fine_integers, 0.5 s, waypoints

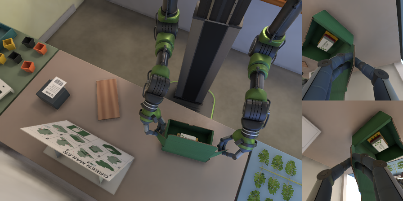R 542 -130 1036, 29 36 -89, -78 63 0, 0, tips 0 -6 145, 12 6 146, -12 9 147. L 536 165 1036, 30 -35 -89, 75 66 0, 0, tips 0 6 144, 12 -6 146, -12 -9 146. Base. Camera 820 -75 1936, -42 -13 -90, -30 95 1
54238,-12972,103619,-11563,24329,2887,0,0,-594,14469,1151,619,14574,-1152,925,14661,53650,16549,103565,11145,24496,-2742,0,0,595,14424,1152,-631,14555,-1151,-922,14617,0,0,0

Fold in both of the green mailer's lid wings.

52333,-10936,103686,-6690,26008,2772,0,0,2411,12469,1152,-1624,13244,-1152,-1693,13269,51836,14473,103637,6242,26016,-2634,57,0,-2349,12391,1151,1537,13284,-1152,1540,13286,5,4,1
